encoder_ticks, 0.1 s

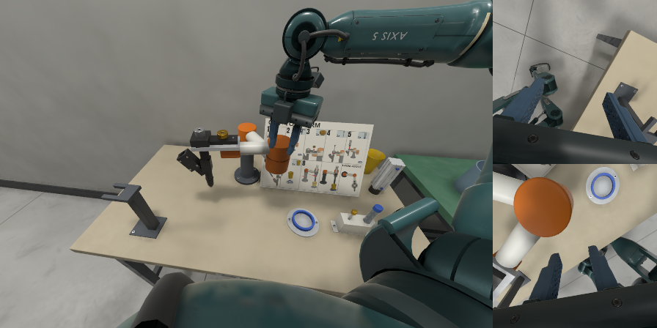R joints 139 54 -121 116 -61 87 109, 379 -232 343, 1 2 -100, -82 -57 -2, 36. L joints 139 82 -123 118 103 -101 106, 349 380 295, 0 -1 -100, 94 -33 1, 78. Torso joints 350. Base. Head -22 41. Camera 108 -32 567, 70 -28 -65, -37 -93 0
3631,2661,677,3366,1356,3043,3289,36,3631,2983,645,3388,3218,905,3249,78,350,0,0,2048,1798,2512

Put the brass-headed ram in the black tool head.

3651,2804,637,3459,1291,3078,3289,36,3631,2983,645,3388,3218,904,3250,78,350,0,0,2048,1798,2512
